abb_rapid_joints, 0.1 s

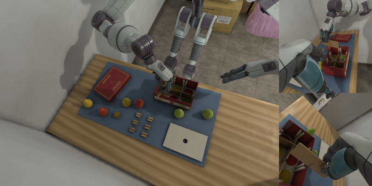R joints 74 31 -65 118 60 -65 -17, 589 104 204, 30 5 -95, 3 100 7, 0, tips 22 50 153, 29 68 154, 6 69 154. L joints -7 50 44 129 104 -86 -21, 385 401 274, -9 -33 -94, -72 67 -17, 119, tips 21 14 152, 30 -130 154, 6 -130 154. Torso joints 510. Base. Camera 929 300 965, -30 -34 -89, -55 83 -13
T_ROB_R: MoveAbsJ [74.3,30.9,-64.6,117.9,59.5,-64.5,-16.6], vmax, fine, tool0;
T_ROB_R: g_MoveTo 0.0;
T_ROB_R: Set_thumb [21.6,50.3,152.9];
T_ROB_R: Set_index [29.4,67.8,154.4];
T_ROB_R: Set_middle [6.1,68.5,154.3];
T_ROB_L: MoveAbsJ [-6.8,50.0,44.1,128.9,104.4,-85.6,-20.9], vmax, fine, tool0;
T_ROB_L: g_MoveTo 119.0;
T_ROB_L: Set_thumb [21.4,13.6,151.9];
T_ROB_L: Set_index [29.9,-129.7,153.6];
T_ROB_L: Set_middle [5.8,-130.2,154.5];
Set_torso [510.5];
Set_base [0.0,0.0,0.0];

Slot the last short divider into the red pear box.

T_ROB_R: MoveAbsJ [73.8,31.1,-66.3,119.8,65.3,-63.3,-25.3], vmax, fine, tool0;
T_ROB_R: Set_thumb [23.5,69.5,145.3];
T_ROB_R: Set_index [28.9,55.3,149.5];
T_ROB_R: Set_middle [6.3,62.8,151.6];
T_ROB_L: Set_thumb [21.3,13.5,151.9];
T_ROB_L: Set_index [29.9,-129.5,153.6];
T_ROB_L: Set_middle [5.8,-130.0,154.5];
Set_base [0.0,-0.1,0.0];
